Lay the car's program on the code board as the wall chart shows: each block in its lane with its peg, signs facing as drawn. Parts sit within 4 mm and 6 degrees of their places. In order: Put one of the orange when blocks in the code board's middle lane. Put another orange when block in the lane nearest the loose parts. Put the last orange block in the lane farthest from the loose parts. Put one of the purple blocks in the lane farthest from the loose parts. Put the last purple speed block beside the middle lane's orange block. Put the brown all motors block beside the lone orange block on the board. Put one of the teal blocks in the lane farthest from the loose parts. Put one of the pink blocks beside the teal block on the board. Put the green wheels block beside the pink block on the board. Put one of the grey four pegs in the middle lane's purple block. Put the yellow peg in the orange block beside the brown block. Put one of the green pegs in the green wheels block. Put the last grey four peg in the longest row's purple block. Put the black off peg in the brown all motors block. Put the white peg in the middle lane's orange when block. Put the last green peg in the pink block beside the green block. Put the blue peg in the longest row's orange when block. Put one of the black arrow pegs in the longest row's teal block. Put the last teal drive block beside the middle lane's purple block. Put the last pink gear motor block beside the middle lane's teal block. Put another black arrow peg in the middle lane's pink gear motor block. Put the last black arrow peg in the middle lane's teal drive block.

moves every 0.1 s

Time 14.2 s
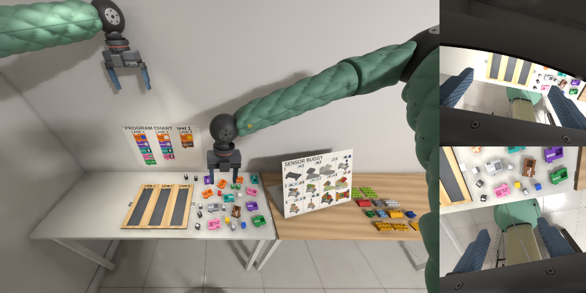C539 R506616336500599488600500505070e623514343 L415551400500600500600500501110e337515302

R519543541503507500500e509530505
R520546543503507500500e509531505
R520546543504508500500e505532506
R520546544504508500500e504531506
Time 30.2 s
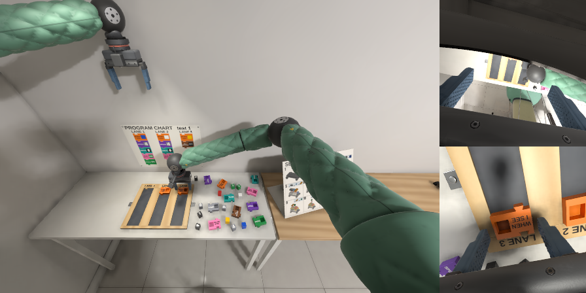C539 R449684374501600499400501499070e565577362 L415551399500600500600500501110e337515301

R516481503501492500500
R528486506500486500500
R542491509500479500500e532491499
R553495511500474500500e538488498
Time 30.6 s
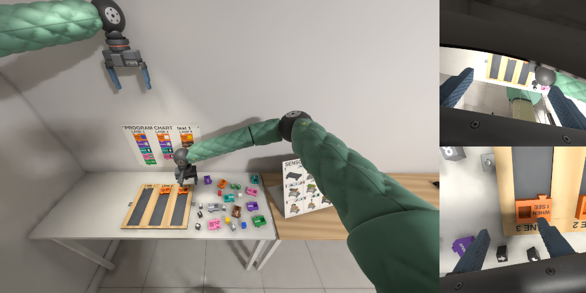C539 R461678377501600500402501479070e576571363 L416551399500600500600500501110e337515302

R556497511500472500500
R555498512500473500500
R556499512500472500500
R554500511500473500500
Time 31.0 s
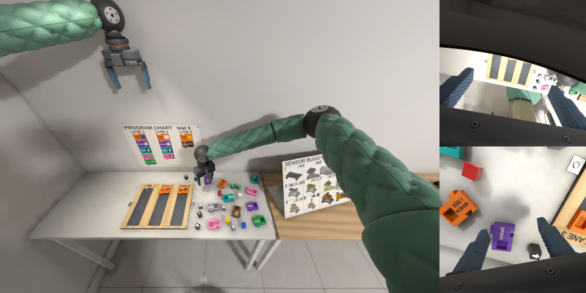C539 R484677383500600501419501441070e595566360 L415550399500600500600500501110e337515301

R550501510500475500500
R544502509500478500500e529497491
R531502506500484500500
R519502504500491500500
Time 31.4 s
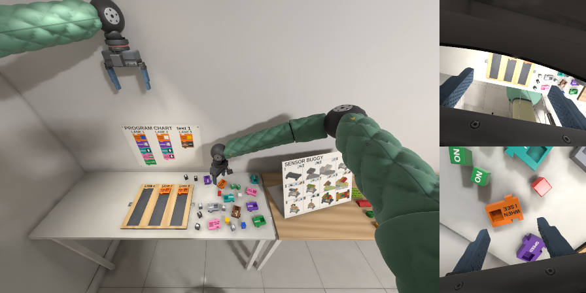C539 R502679387500600501442500419070e609563356 L415551399500600500600500501110e336515301

R509501501500496500500
hold
hold
R501498499500500500500
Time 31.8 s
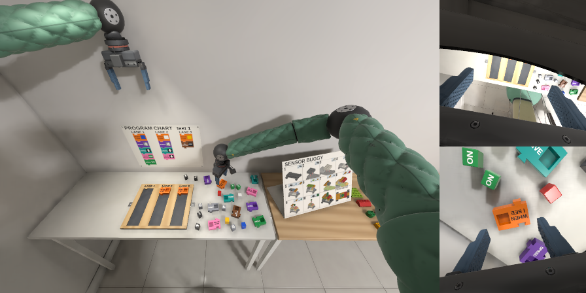C539 R504679388500600501445500417070e611563355 L415551399500600500600500501110e336515301

hold
R501500499
R501509499
R501518499
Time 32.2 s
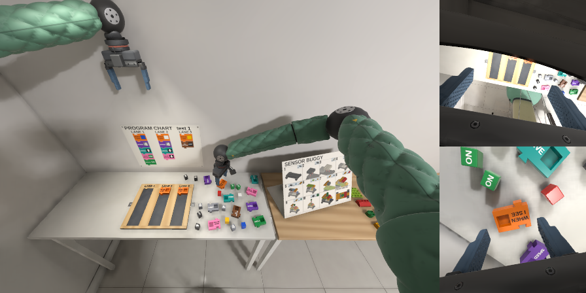C539 R504682388500600500445500416070e611565355 L415551399500600500600500501110e336515301

R501521499
R501516499
R501511499
R500507498
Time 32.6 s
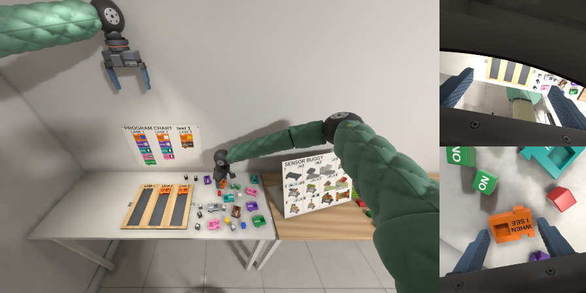C539 R504689388500600500445500417070e610570355 L415551399500600500600500501110e336515301

hold
R501499499
hold
hold
R501499500500500500460
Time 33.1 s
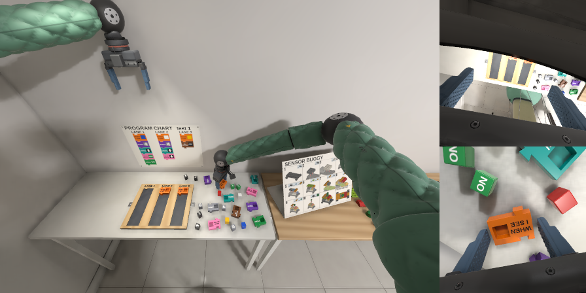C539 R504690388500600500445500417070e609570355 L415551399500600500600500501110e336515301

R501499499500500500460
R500498499500500500460
R500498499500500500460
R501498499500500500490
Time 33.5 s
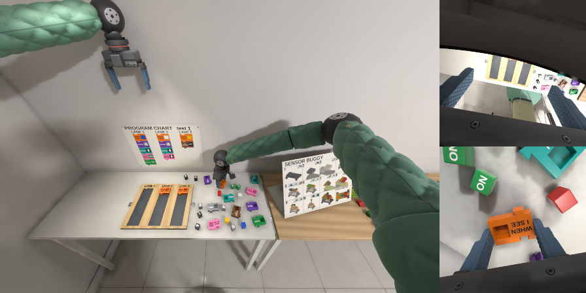C539 R504690388500600500445500417057e609570355 L415551399500600500600500501110e336515301

R501499499500500500490
R501498499500500500490
R501491499
R501483499e497492502
R498476499
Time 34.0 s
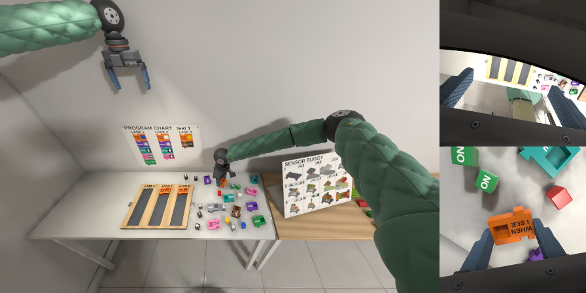C539 R504685388500600500445500417057e610568355 L415551399500600500600500501110e336515301

R493473497500502500500
R482475496500505500500
R468482495499508501500
R453489493499512501500
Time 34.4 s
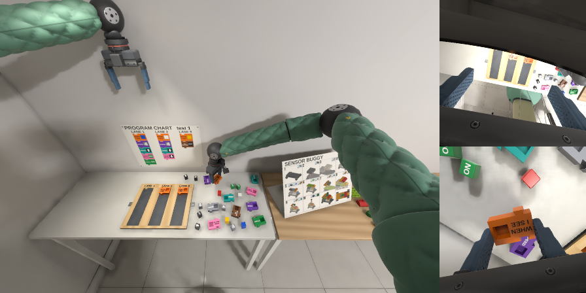C539 R494676386499600499437499422057e605563357 L415550399500600500600500501110e336515301

R441494492499516501500e447509514
R436497491500517501500e441511513
R436498491500517501500
R435498490500517501500
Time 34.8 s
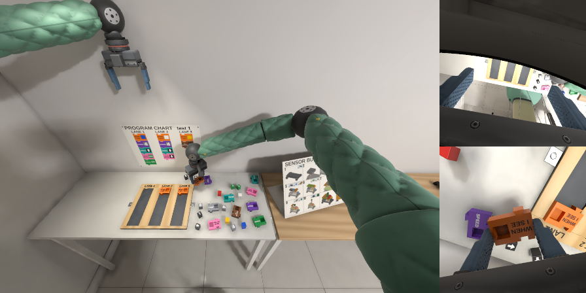C539 R466676383498600498419498441057e584567362 L415551399500600500600500501110e337515301

R436497491500517502500
R437498491500516502500
R436498491500517502500e438514499
R435498491500517501500e435513496
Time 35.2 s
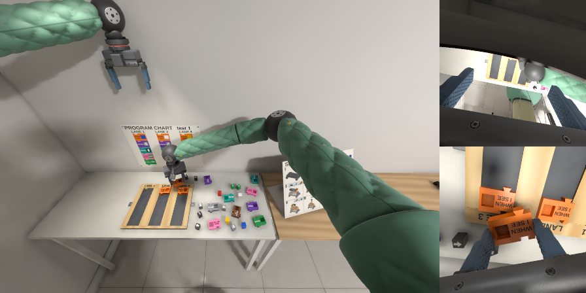C539 R438675379496600499407496463057e559572363 L415551399500600500600500501110e337515301

R436498491500517501500
R437500490500516502500
R438501491500516502500
R444505493501515502500
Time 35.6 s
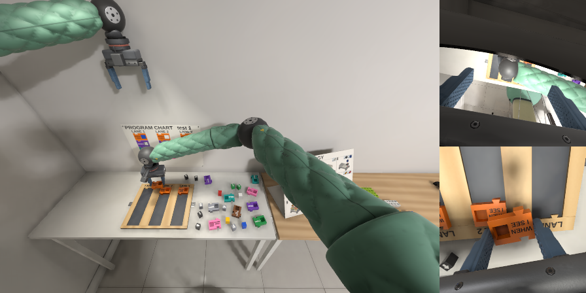C539 R411676375495600499401494487057e535577359 L416550399500600500600500501110e338515302

R451508493501513501500
R466510495501509501500
R478510496501506501500
R492505499501503501500
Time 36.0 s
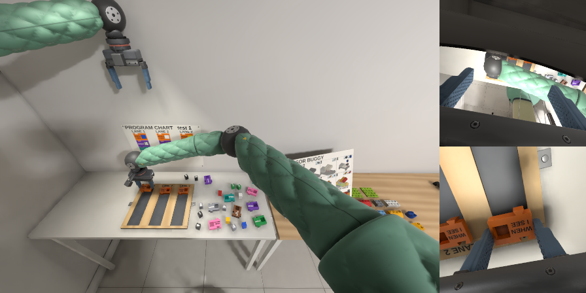C539 R397681374494600500400494499057e520582353 L416550399500600500600500501110e338515302

hold
hold
hold
R501505499499500500500
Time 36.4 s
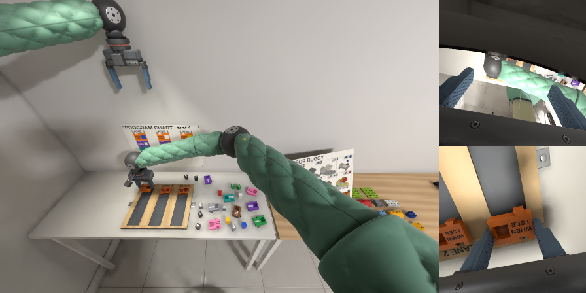C539 R397681374493600500400493500057e519583353 L416550399500600500600500501110e338515302

R501512499
R501511498
R502506500
R503502501
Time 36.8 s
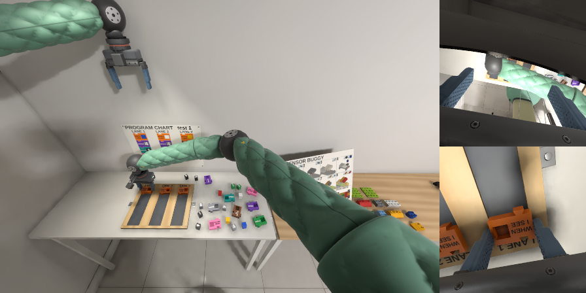C539 R397686374493600499400493500057e518586352 L416550399500600500600500501110e338515302

R503500501500500499500
R502500500500500497500
R501501500501500496500
R500502499501500496500
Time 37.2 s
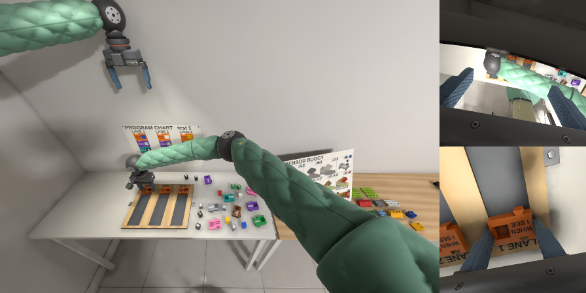C539 R397687374498600500400498500057e516586351 L416550399500600500600500501110e338515302

R501500499500500497500
R501499499500500498500
hold
hold
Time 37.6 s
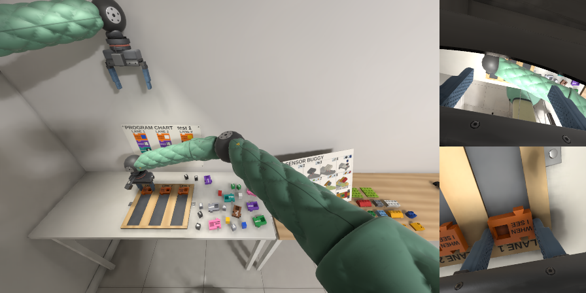C539 R397688374500600499400500500057e514586350 L416550399500600500600500501110e338515302

hold
R501498499500500500513
hold
hold
hold
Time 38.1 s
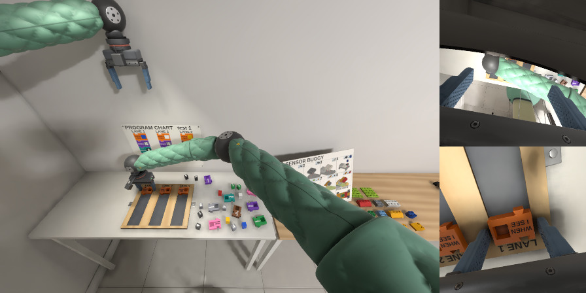C539 R397688374500600499400500500070e514586350 L416550399500600500600500501110e338515302

hold
R501493499
R501487499
R503481500500498500500
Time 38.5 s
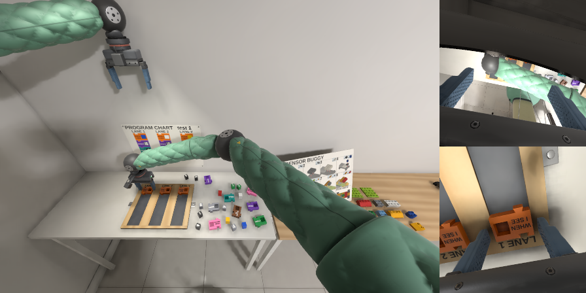C539 R397685374500600499400500499070e514585351 L416550399500600500600500501110e338515302

R508478500500496500500
R518481503500490500500
R530486506500483500500
R544491509500475500500
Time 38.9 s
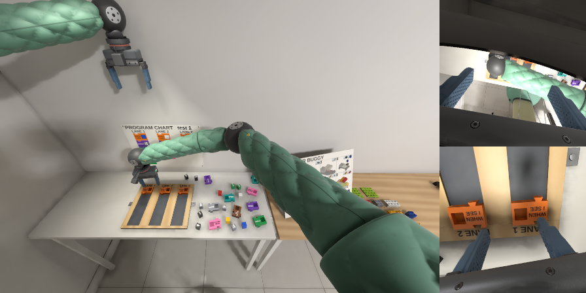C539 R407678377500600500402500480070e523579355 L416550399500600500600500501110e338515302

R555495511500468500500
R560497513500465500500
R560498513500465500500
R559499512500465500500e547495507
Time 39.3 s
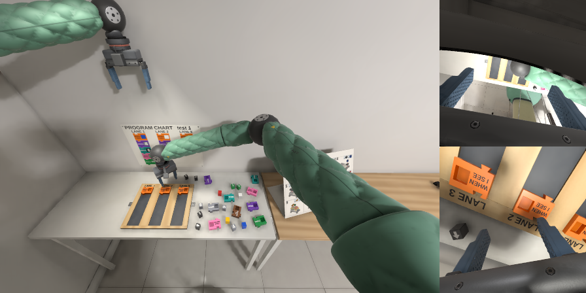C539 R432677382500600500425500434070e545575361 L416550399500600500600500501110e338515302

R558498512500465500500e545494505
R558497512500465500500e546494503
R560499512500465500500
R560499512500465499500
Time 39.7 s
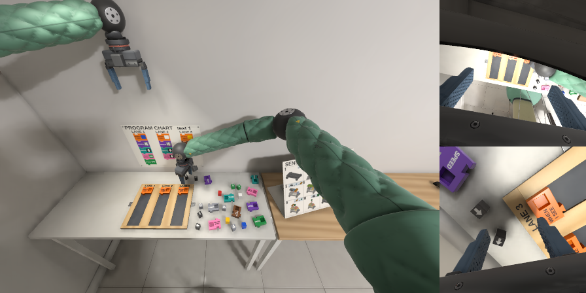C539 R457677388500600501469500405070e567570363 L415551399500600500600500501110e337515301

R560499513500465499500
R553501511499468500500
R545502509499473500500
R532502506500481500500
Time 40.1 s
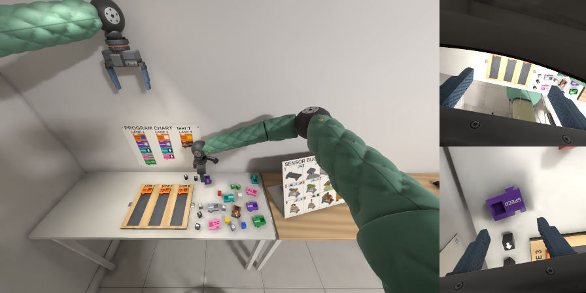C539 R478678393500600500512500401070e586568361 L415551399500600500600500501110e336515301

R520501504500488500500
R509500501500494500500
hold
R501499499
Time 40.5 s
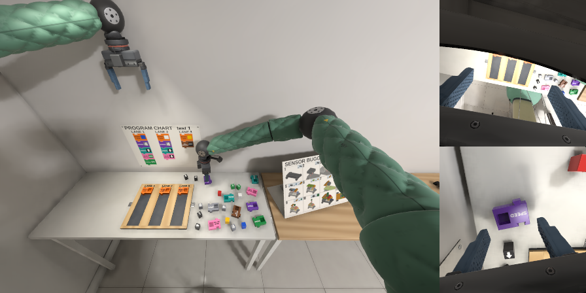C539 R481679394500600500520500402070e591568361 L415551399500600500600500501110e337515301

hold
R502500499
R501509499e491509501
R501518499
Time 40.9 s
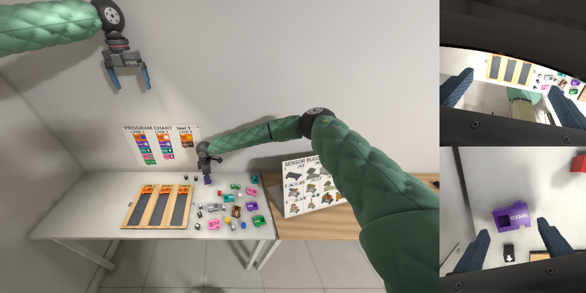C539 R481682394500600500520500402070e590568361 L415551399500600500600500501110e337515301

R501520499
R501517500
R500511499
R500506498
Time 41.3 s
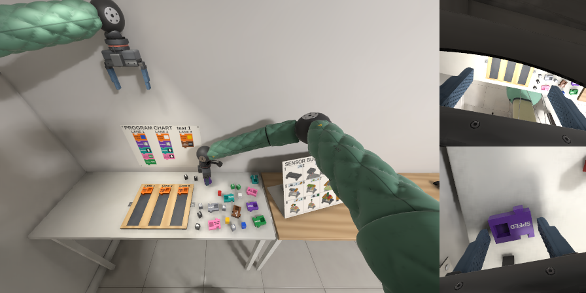C539 R481689394500600500520500402070e588573361 L415551399500600500600500501110e337515301

R501502499
hold
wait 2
R501499499500500500460
R501499499500500500460
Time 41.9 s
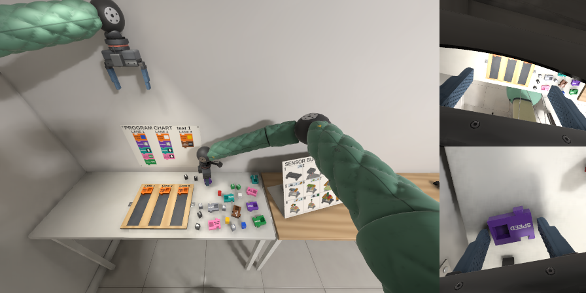C539 R481690394500600500520500402070e588573361 L415551399500600500600500501110e337515301

R501498499500500500460
R501498499500500500460
R501498499500500500490
R500499499500500500490
R500495499500500500490
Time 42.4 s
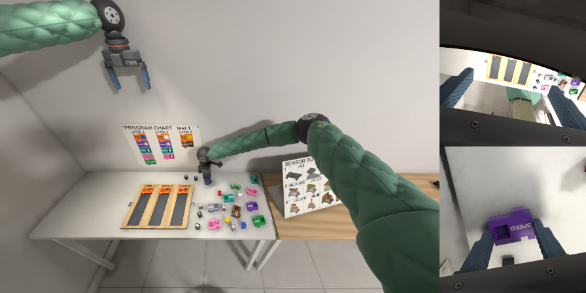C539 R481690394500600500520500402057e588573361 L415551399500600500600500501110e337515301

R501488499
R500479499
R497474497500502500500
R489475494500507500500
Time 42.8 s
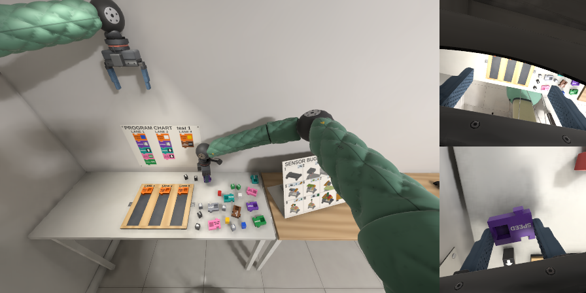C539 R480682394500600500519500402057e589569361 L415551399500600500600500501110e337515301

R479480491500514500500
R465486486499521500500e468502505
R452492482498529500500e457506505
R443496478498534500500e449512504
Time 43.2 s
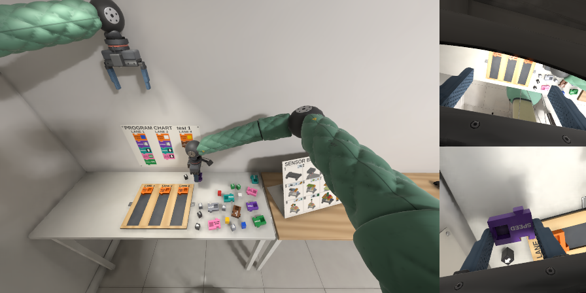C539 R466676388500600498488498401057e578568363 L415550399500600500600500501110e336515301

R443498478499534501500
R443498477499535501500
R444497478499535501500
R443497478499536502500
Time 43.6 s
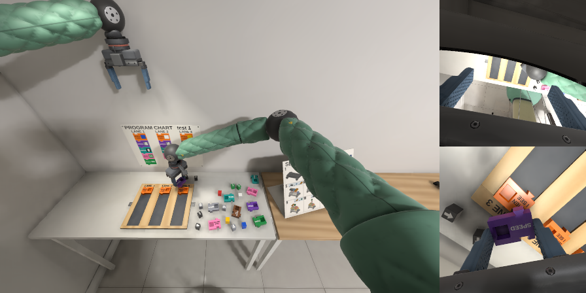C539 R441676379498600496440496420057e558572363 L415550399500600500600500501110e337515301

R443498478499535502500
R442499478499535502500
R442500479500535502500
R445502480500534502500
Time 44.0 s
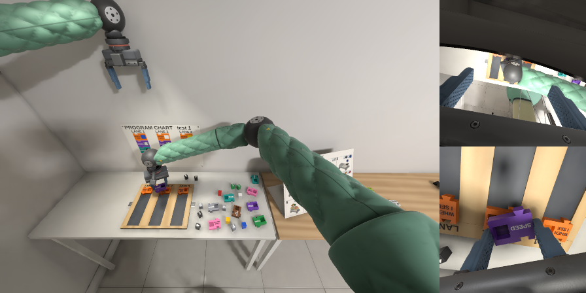C539 R416676370494600497408493462057e538577360 L416550399500600500600500501110e338515302

R452504482500530501500
R462506485500524501500
R476507490501515501500
R487505494501509502500
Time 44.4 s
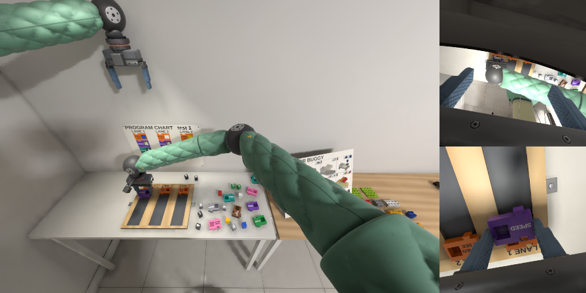C539 R399680364492600500400492496057e523582355 L416550399500600500600500501110e338515302

hold
hold
hold
hold
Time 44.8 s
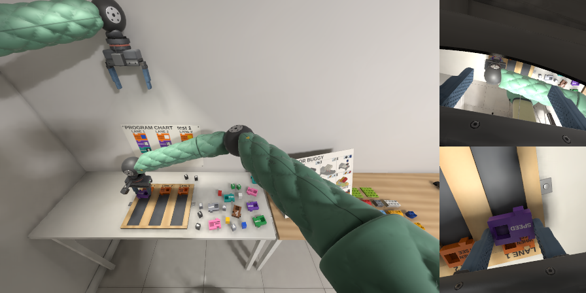C539 R398680364491600501400491500057e522582354 L416550399500600500600500501110e338515302

R500503499
R501507499499500500500
R501507499
R501505500
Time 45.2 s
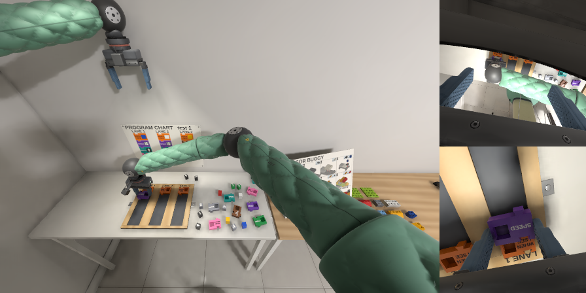C539 R398683364491600499400491500057e522584354 L416550399500600500600500501110e338515302

R500504501501500499500
R500503501501500498500
R500503499500500497500
R502504499500500496500
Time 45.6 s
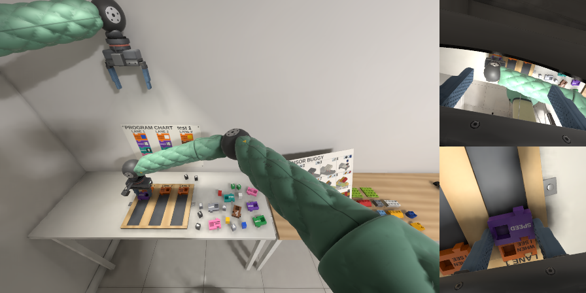C539 R397685364494600500400494500057e519585353 L416550399500600500600500501110e338515302

R501505499500500496500
R500503499500500495500
R501501499
hold
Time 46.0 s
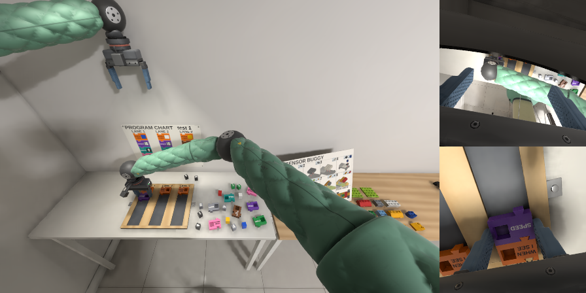C539 R397688364500600500400500500057e515586351 L416550399500600500600500501110e338515302

hold
hold
R501498499500500500513
hold
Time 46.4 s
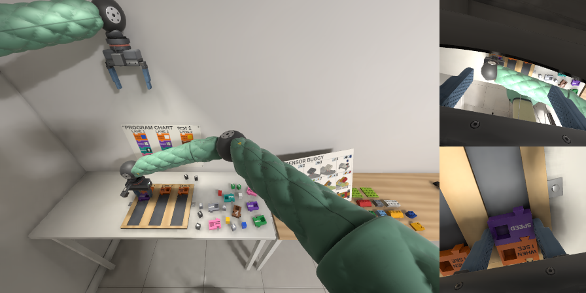C539 R397688364500600500400500500057e515586351 L416550399500600500600500501110e338515302

hold
hold
R501495499
R501490499e493497498
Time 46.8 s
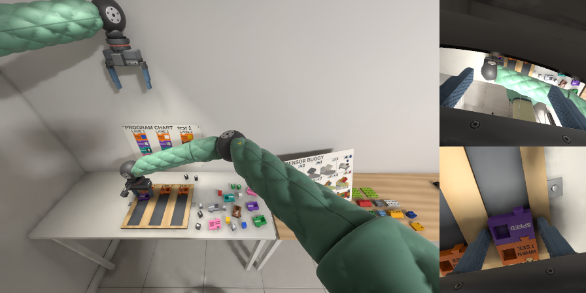C539 R397687364500600500400500500070e515586351 L416550399500600500600500501110e338515302

R502484499e496495499
R504479498e500494501
R514480498
R526484497500499500500
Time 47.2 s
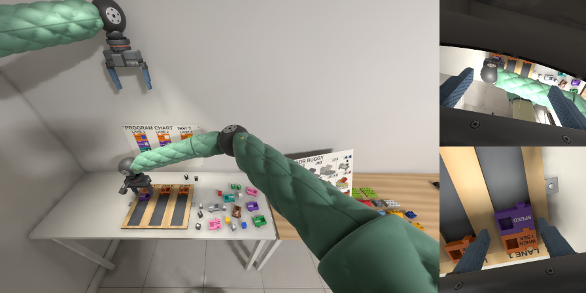C539 R400680364500600500400500500070e519580354 L416551399500600500600500501110e338515302

R541488497
R555493495500499500500
R565496494500499500500
R565498493500498500500
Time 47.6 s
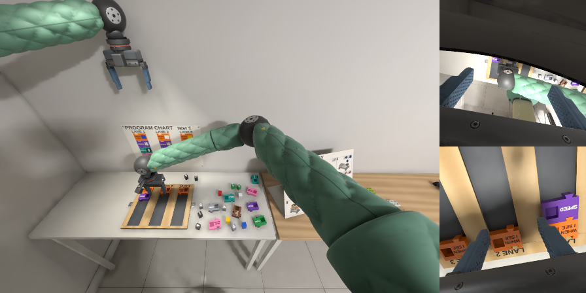C539 R421677362499600500400499498070e539575360 L416551399500600500600500501110e338515302

R566499493
R566499494e554492506
R564499493499499499500
R566499494499498499500
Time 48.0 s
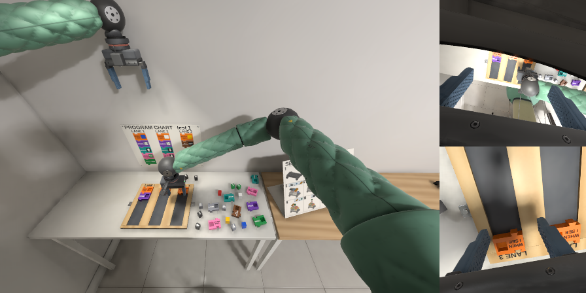C539 R448676360500600500400500496070e564569363 L415550399500600500600500501110e337515302

R567499494
R566499494500498500500e555495494
R567499493e555491492
R565499493500499500500e554493489
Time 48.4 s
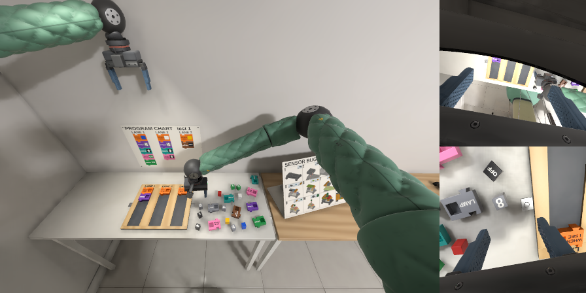C539 R476678358499600501400499493070e589566361 L415551399500600500600500501110e337515301

R566500493500499499500e557496486
R564498494500498499500e555492484
R565500494e554493481
R565498495500499500500e555492477
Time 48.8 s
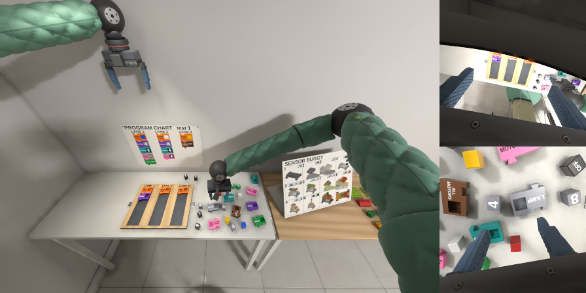C539 R505677356500600501400500491070e615561354 L415551399500600500600500501110e336515301

R564499493500498500500e552491475
R564500493e551493472
R562500494499499499500e549496470
R555502494e548508467
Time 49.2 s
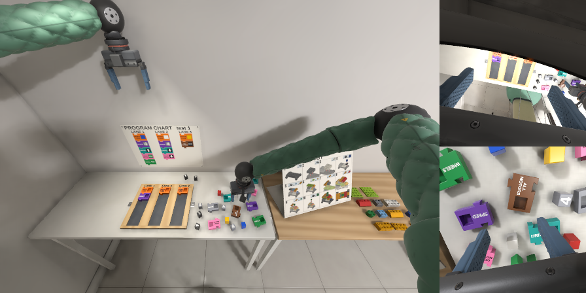C539 R531677353500600500401500489070e639557341 L414550399500600500600500501110e336515302

R543502496500499500500e541514469
R530503497e525512479
R517502498
hold
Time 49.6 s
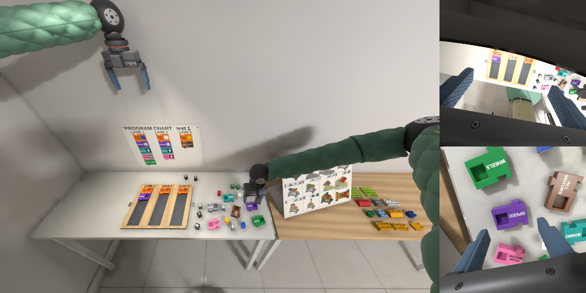C539 R545679353500600500401500488070e652561331 L414551400500600500600500501110e335516302

R501500499
hold
hold
R500509499
